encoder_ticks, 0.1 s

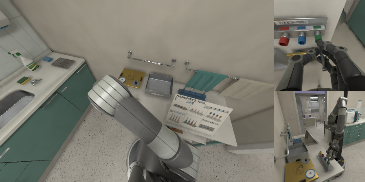R joints -80 49 -19 100 -55 21 22, 443 551 135, 55 15 -82, -3 99 16, 7, tips 0 -11 174, 30 0 175, 0 19 179, -30 1 175. Torso joints 845. Base. Camera 7 181 903, 54 19 -82, 33 -95 0
1134,2600,1832,3184,1419,2289,2297,7,0,-11,174,30,0,175,0,19,179,-30,1,175,845,0,0,2048

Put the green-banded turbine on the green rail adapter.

1123,2609,1820,3184,1415,2282,2314,0,0,-4,171,30,-1,175,0,10,176,-30,0,175,845,0,0,2048
